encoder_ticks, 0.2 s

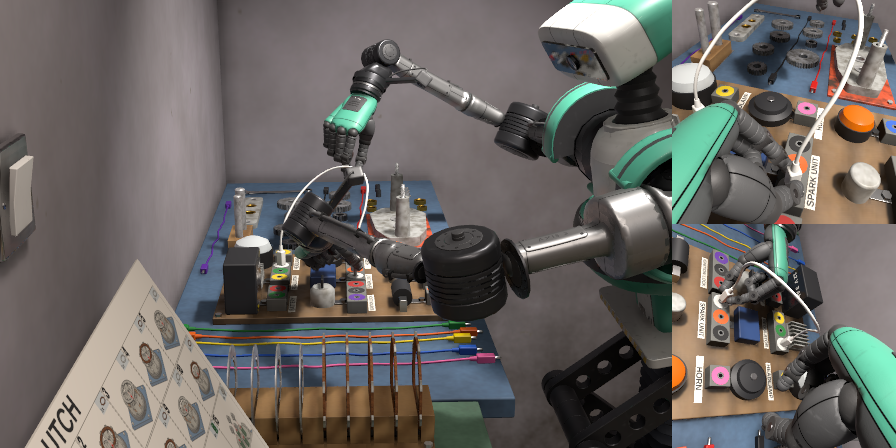R joints 51 75 -13 102 104 -88 -39, 477 -353 165, 8 -4 -100, 50 87 0, 12, tips 15 28 124, 15 66 125, 6 44 74, -10 40 66, -21 39 59. L joints 88 15 -83 73 123 -51 -5, 482 -163 54, -56 -38 -73, -51 86 -6, 1, tips 16 -35 124, 16 -58 126, 7 -44 66, -10 -42 58, -21 -40 53. Torso joints 192. Base. Camera 489 1377 591, 1 -96 -29, -100 -1 -2
2623,2897,1903,3212,3233,1050,1605,12,15,28,124,15,66,125,6,44,74,-10,40,66,-21,39,59,3054,2219,1098,2884,3451,1465,1989,1,16,-35,124,16,-58,126,7,-44,66,-10,-42,58,-21,-40,53,192,0,0,2048

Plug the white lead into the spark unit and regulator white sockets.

2623,2896,1903,3211,3232,1050,1605,12,15,28,124,15,65,125,6,44,74,-10,40,66,-21,40,59,3050,2219,1097,2884,3448,1467,1988,0,17,-41,123,17,-52,124,7,-44,66,-10,-42,58,-21,-40,53,192,0,0,2048
